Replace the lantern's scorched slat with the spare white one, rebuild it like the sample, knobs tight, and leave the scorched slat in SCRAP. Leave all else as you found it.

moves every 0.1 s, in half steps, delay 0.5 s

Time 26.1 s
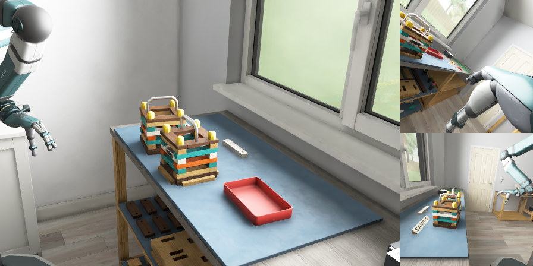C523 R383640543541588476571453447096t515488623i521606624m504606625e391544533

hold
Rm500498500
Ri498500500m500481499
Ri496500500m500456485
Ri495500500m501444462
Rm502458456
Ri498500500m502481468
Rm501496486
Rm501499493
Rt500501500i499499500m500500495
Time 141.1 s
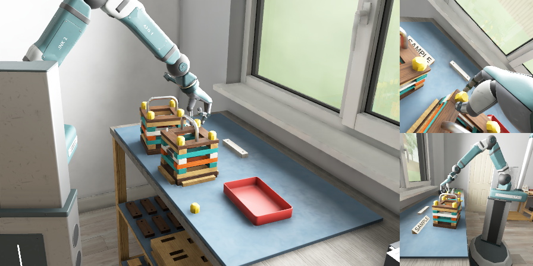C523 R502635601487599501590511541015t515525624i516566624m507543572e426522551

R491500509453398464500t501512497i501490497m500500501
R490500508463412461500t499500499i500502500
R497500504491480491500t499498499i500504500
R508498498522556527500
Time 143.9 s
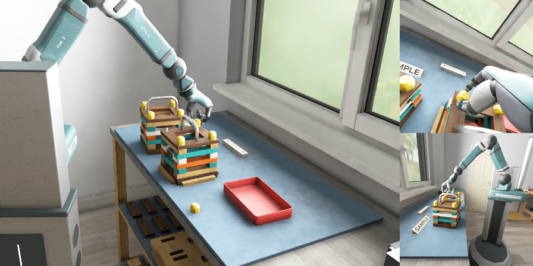C523 R502635601485598512596511528010t515529624i515564624m506543571e426522551

R511498494541594537500
R509500491549602530500t501502500i500497501m500500503
R502500487555602522500t501505499i500499500
R499502487551586513500t502518496i502487497m500501500
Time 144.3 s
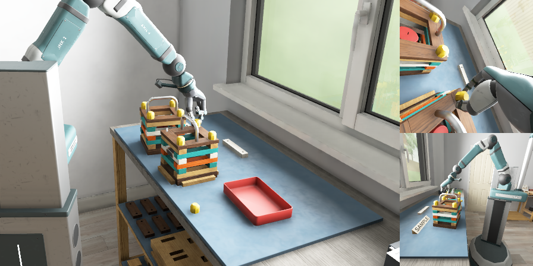C523 R502635601515596476558511581012t516527624i516564624m506543571e425522553

R500500496510516501500t504532489i505473489m500500497
R502498508464442492500t505541481i506464481
R501498515447406483500t505538482m500500497
R497498515449398473500t507529488i495471485m500500498
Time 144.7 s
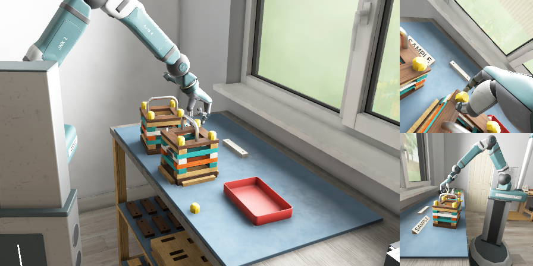C523 R502635601487599501591511541016t515524624i515567625m506543572e426522551

R493500508455398463500t504511497i500491497m500500501
R492500507459404459500t502500500i504501501
R493500504475438471500i504502501
hold
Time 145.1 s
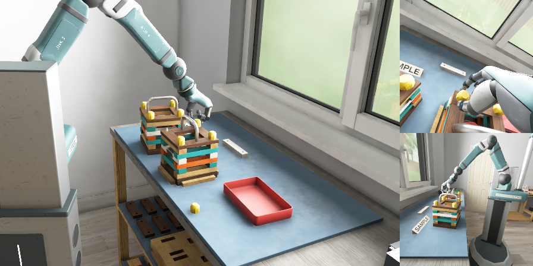C523 R502635600485598511595511528007t511530623i525562625m506543571e426522551

R500500500497496499500i502500500
R501500502t501500499i500502500m500500501
Ri499502500
hold
